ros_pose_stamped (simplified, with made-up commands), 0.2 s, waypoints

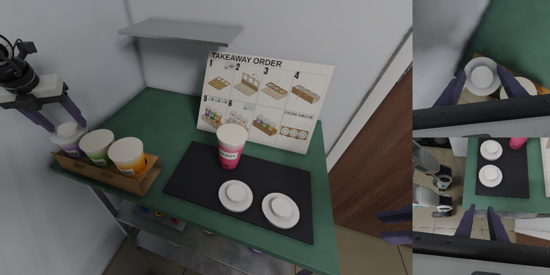R 367 -284 143, 10 49 -87, 98 -20 0, 30. L 469 522 155, 27 15 -95, 48 -87 0, 76. Base. Head 14 44. Camera 150 19 509, 70 17 -69, 23 -97 0
right_pose: {position: {x: 0.3670, y: -0.2842, z: 0.1429}, orientation: {x: -0.746, y: -0.613, z: -0.201, w: 0.163}}
right_gripper: {position: 0.0298}
left_pose: {position: {x: 0.4694, y: 0.5217, z: 0.1548}, orientation: {x: -0.956, y: -0.248, z: -0.152, w: 0.037}}
left_gripper: {position: 0.0758}
base: {forward: 0.0000, left: 0.0000, turn_left: 0.000}
head: {pan: 0.237, tilt: 0.759}

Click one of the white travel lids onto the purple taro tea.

right_pose: {position: {x: 0.3669, y: -0.2843, z: 0.1424}, orientation: {x: -0.746, y: -0.613, z: -0.201, w: 0.163}}
left_pose: {position: {x: 0.4688, y: 0.5154, z: 0.1708}, orientation: {x: -0.956, y: -0.248, z: -0.151, w: 0.038}}
head: {pan: 0.235, tilt: 0.758}
